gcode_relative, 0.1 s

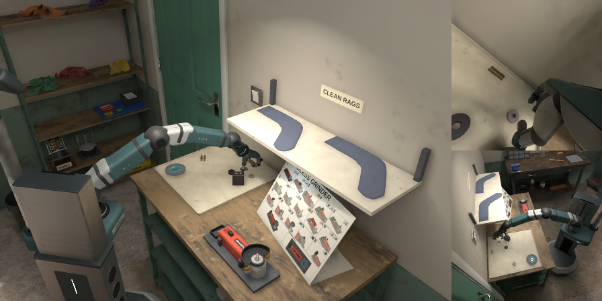R 547 -579 51, -1 1 -100, 63 -78 -1, 26, tips 16 18 106, 16 75 107, 6 43 74. Base. Camera -977 -776 1139, 83 17 -54, 19 -98 -2

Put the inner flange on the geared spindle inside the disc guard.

G91 G1 X0.1 Y0.1 Z-3.7 A0.0 B0.0 C0.0 S26.1
